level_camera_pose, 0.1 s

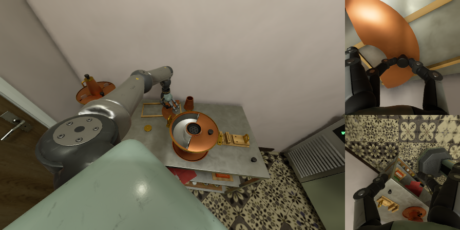R 594 514 -12, 0 100 1, -72 0 -69, 66, tips 0 -42 145, 23 103 129, 0 41 147, -23 102 130. L -47 680 692, 1 100 -1, -90 2 44, 20, tips 0 21 144, 23 -95 136, 0 -18 145, -23 -95 136. Base. Head 43 49. Camera 728, 0 75 66, 100 0 0
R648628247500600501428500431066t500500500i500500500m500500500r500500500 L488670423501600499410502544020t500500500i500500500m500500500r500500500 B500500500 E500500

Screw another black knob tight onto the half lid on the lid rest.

R649628247500600501428500431067t500499500i500499500m500501500 L488670423501600500439501579006t500479491i500506504m500531484r500507505
